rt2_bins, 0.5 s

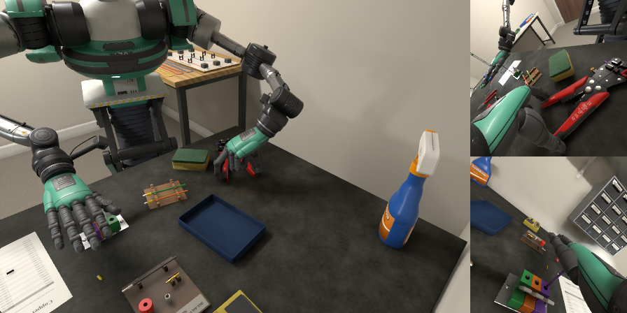R 614 -149 35, 44 11 -89, 86 22 46, 30, tips 55 104 75, 27 143 97, 4 154 102, -18 145 97, -40 123 85. L 519 206 17, 1 -3 -100, 23 97 -2, 94, tips 15 8 124, 23 -102 125, 6 -101 125, -10 -40 66, -21 -39 59. Base. Camera 1059 -68 457, -76 36 -54, 43 90 0

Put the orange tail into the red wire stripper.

0 101 174 162 158 165 122 174 128 128 128 128 128 128 128 128 128 128 128 128 128 128 128 128 128 128 128 128 128 4 128 128 128 128 128 128 128 128 128 128 128 128 128 128 128 128 128 128
